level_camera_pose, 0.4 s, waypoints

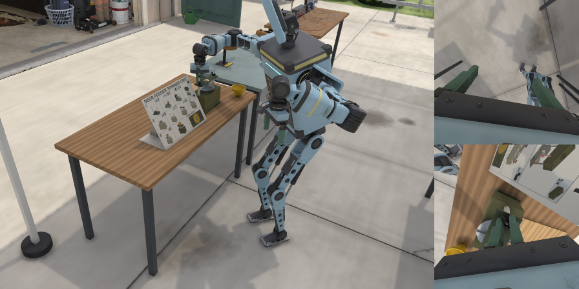R -63 927 2077, 0 100 0, -99 0 -16, 13. L 263 753 1220, 0 100 0, -34 0 94, 110. Base. Camera 1134, 3 55 83, 100 -5 0
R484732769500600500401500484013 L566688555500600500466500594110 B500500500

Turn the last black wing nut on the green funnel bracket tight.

R484732770500600499427500569000
